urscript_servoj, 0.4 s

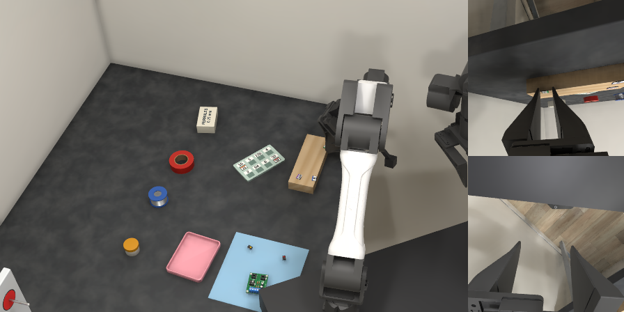R joints 44 12 108 66 88 43, 224 -94 910, -10 -5 -99, -1 100 -5, 75. L joints 32 44 87 36 133 69, 502 127 813, 51 49 -71, -68 73 2, 19. Camera -657 665 2192, 65 -17 -74, -32 -95 -7
servoj([0.7610, 0.2135, 1.8772, 1.1563, 1.5375, 0.7566]) # right
rq_move(0) # right
servoj([0.5577, 0.7667, 1.5119, 0.6227, 2.3248, 1.2016]) # left
rq_move(191) # left

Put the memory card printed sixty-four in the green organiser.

servoj([0.5577, 0.7667, 1.5119, 0.6236, 2.3248, 1.2014]) # left
rq_move(212) # left
